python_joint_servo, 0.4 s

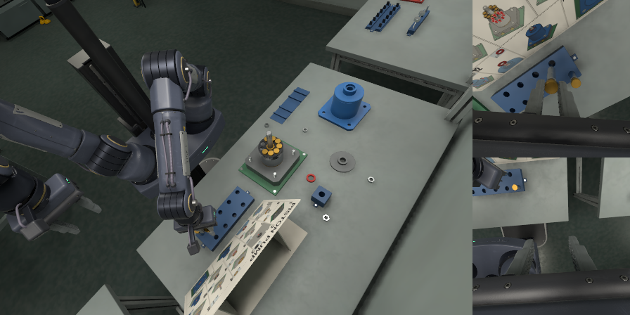R joints 2 -12 2 97 -20 95 -1, 302 -321 1202, 0 0 -100, 0 -100 0, 50. L joints -50 61 -9 72 -7 62 9, 437 -162 948, 0 0 -100, -64 -77 0, 19. Torso joints 538. Base. Camera 733 -143 1649, -46 28 -84, 74 65 -19
right.servo_j([0.028, -0.213, 0.037, 1.699, -0.343, 1.652, -0.021])
right.gripper.move(0.050)
left.servo_j([-0.864, 1.069, -0.157, 1.250, -0.127, 1.075, 0.151])
left.gripper.move(0.019)
torso.move(0.538)
base.move(0.000, 0.000, 0.000)

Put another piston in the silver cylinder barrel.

left.servo_j([-0.868, 0.818, -0.218, 1.433, -0.120, 1.130, 0.136])
left.gripper.move(0.009)
